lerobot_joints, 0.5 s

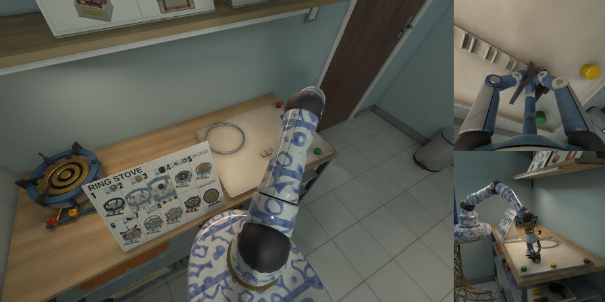R joints 48 61 -13 69 30 47 16, 444 -476 850, 20 1 -98, 0 -100 -1, 3, tips 0 -13 146, 5 6 144, -6 5 145. Torso joints 583. Base. Camera 7 117 1600, 55 -28 -79, -46 -89 0
{"j1.pos": 47.8, "j2.pos": 61.4, "j3.pos": -13.1, "j4.pos": 69.3, "j5.pos": 29.5, "j6.pos": 47.1, "j7.pos": 16.5, "grip.pos": 2, "thumb_x.pos": 0.0, "thumb_y.pos": -13.0, "thumb_z.pos": 146.4, "index_x.pos": 5.2, "index_y.pos": 5.5, "index_z.pos": 144.3, "middle_x.pos": -5.5, "middle_y.pos": 5.3, "middle_z.pos": 145.0, "t1.pos": 583.0, "forward.pos": 0.0, "left.pos": 0.0, "turn_left.pos": 0.0}

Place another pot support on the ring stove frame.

{"j1.pos": 47.5, "j2.pos": 59.0, "j3.pos": -13.7, "j4.pos": 69.8, "j5.pos": 29.0, "j6.pos": 48.9, "j7.pos": 17.1, "grip.pos": 6, "thumb_x.pos": 0.0, "thumb_y.pos": 5.9, "thumb_z.pos": 135.5, "index_x.pos": -13.1, "index_y.pos": -7.5, "index_z.pos": 130.4, "middle_x.pos": 13.5, "middle_y.pos": -7.8, "middle_z.pos": 130.0, "t1.pos": 583.0, "forward.pos": 0.0, "left.pos": -0.1, "turn_left.pos": 0.0}
